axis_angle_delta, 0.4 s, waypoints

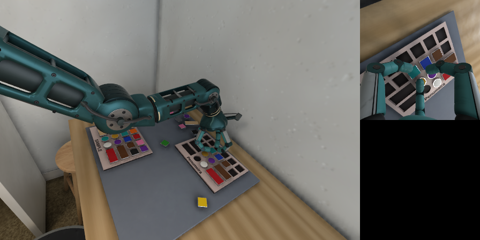R 671 -35 36, 4 -38 -92, -83 -53 18, 32, tips 0 -26 137, 19 11 135, -22 13 136. Base. Camera 283 -324 476, 47 66 -58, 86 -50 12

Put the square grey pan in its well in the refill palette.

position: 0.0 0.0 0.3; gripper: 3.2; thumb: 0.0 0.1 -0.1; index: 0.2 0.2 0.1; middle: 0.1 0.0 0.0
base: 0.0 0.0 0.0
